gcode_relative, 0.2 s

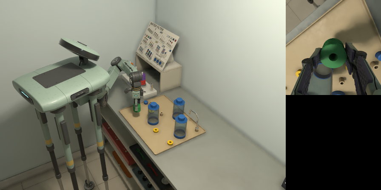R 417 -191 110, -1 -1 -100, 77 64 -1, 51. Base. Camera -617 -1264 1243, 59 57 -57, 70 -72 0

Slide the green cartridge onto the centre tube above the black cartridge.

G91 G1 X32.3 Y29.9 Z17.1 A0.0 B0.0 C0.0 S45.1
